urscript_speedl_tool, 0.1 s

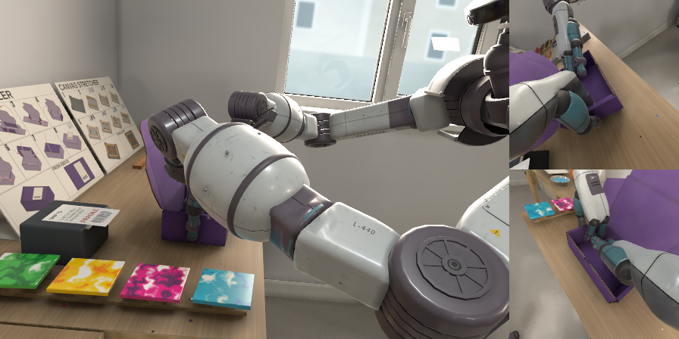R -11 344 866, 35 93 -15, -81 22 -55, 35, tips 73 128 92, 38 177 119, 6 190 126. L -92 354 719, 0 100 -8, -2 -8 -100, 4, tips 21 -40 153, 25 -63 154, 5 -64 152. Base. Camera 1227, 3 28 96, 99 -10 0

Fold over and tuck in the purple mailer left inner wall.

speedl(in_tool([-0.034, 0.016, 0.076, 0.00, 0.00, 0.00]), a=5) # right
rq_move(181) # right
set_thumb([0.000, 0.000, 0.000]) # right
set_index([0.000, 0.000, 0.000]) # right
set_middle([0.000, 0.000, 0.000]) # right
speedl(in_tool([-0.019, 0.010, 0.005, 0.00, 0.00, 0.00]), a=5) # left
rq_move(255) # left
set_thumb([0.000, 0.000, 0.000]) # left
set_index([0.000, 0.000, 0.000]) # left
set_middle([0.000, 0.000, 0.000]) # left
set_base([0.000, 0.000, 0.00])
